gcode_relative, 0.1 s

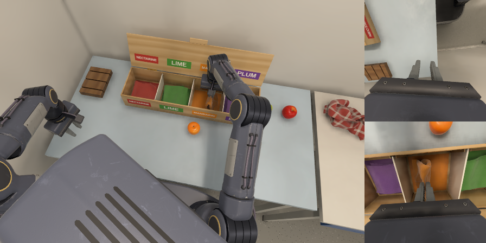R 625 -83 106, 0 0 -100, 0 100 0, 4. L 281 402 242, 0 -1 -100, -98 20 0, 26. Base. Camera 37 -58 1003, 42 8 -90, 19 -98 0

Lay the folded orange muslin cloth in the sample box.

T1 G91 G1 X-0.1 Y4.6 Z-3.3 A0.2 B0.0 C0.0 S0.0
T2 G91 G1 X0.1 Y0.3 Z-0.1
